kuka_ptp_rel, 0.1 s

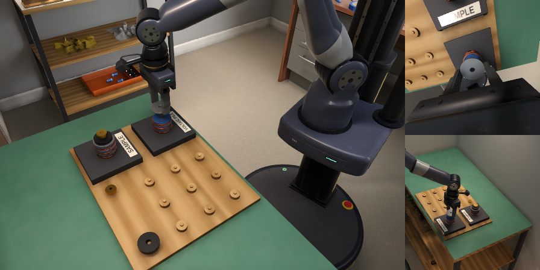R joints 43 39 74 0 67 -29, 428 -342 123, 0 1 -100, -24 -97 -1, 54. Torso joints 452. Base. Camera 885 209 656, -56 -48 -68, -66 75 1

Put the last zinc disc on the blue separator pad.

PTP_REL {A1 0.00, A2 0.46, A3 0.39, A4 0.00, A5 -0.85, A6 0.00}
GRIP(40.9)
